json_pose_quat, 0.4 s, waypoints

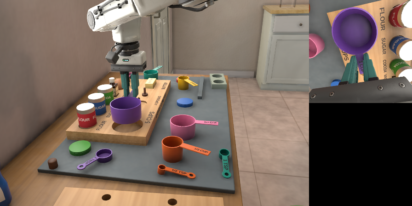R 743 66 122, 0 0 -100, 100 0 0, 17. Base. Camera 502 810 436, 20 -89 -41, -98 -20 -4
{"arm": {"position": [0.743, 0.066, 0.122], "rotation": [0.001, -0.707, -0.707, 0.001], "gripper": 0.017}, "base": [0.000, 0.000, 0.000]}

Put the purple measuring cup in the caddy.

{"arm": {"position": [0.742, 0.066, 0.095], "gripper": 0.014}}
